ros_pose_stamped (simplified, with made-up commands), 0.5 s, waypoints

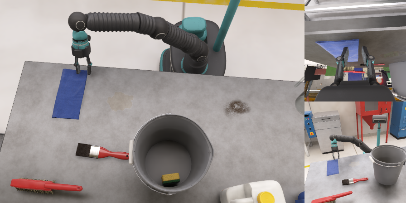R 337 -593 913, 51 -6 -86, 12 99 0, 38. Camera 948 -296 2090, -36 1 -93, 2 100 0
pose: {position: {x: 0.3373, y: -0.5931, z: 0.9130}, orientation: {x: 0.060, y: 0.961, z: -0.015, w: 0.268}}
gripper: {position: 0.0375}

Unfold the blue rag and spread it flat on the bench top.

pose: {position: {x: 0.3361, y: -0.5897, z: 0.9044}, orientation: {x: 0.060, y: 0.961, z: -0.015, w: 0.268}}
